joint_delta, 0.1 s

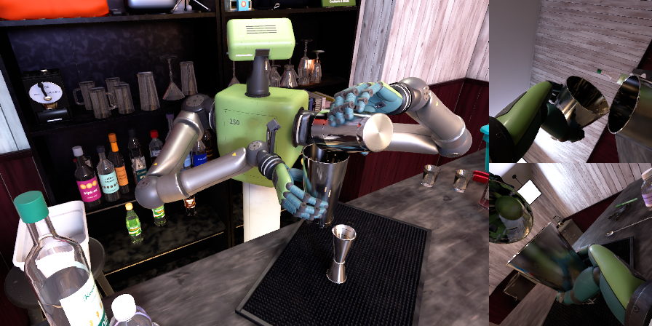R joints 67 -2 -78 122 5 -69 145, 338 285 1205, -5 98 -19, 100 5 1, 67, tips 15 3 125, 20 86 126, 4 85 125, -13 84 122, -28 82 109. L joints 103 109 -59 137 103 -30 -17, 385 322 1382, 88 -6 -47, -32 65 -69, 68, tips 15 -3 124, 21 -86 125, 4 -86 125, -13 -85 122, -27 -81 109. Camera 929 371 1603, -79 -38 -48, -42 91 -2

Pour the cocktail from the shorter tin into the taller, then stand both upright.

R501500501500501499500485t501519500i500490500m500492499r500496500l500500500 L500500501500501499500485t500479500i500510499m500507499r500503500l500500500
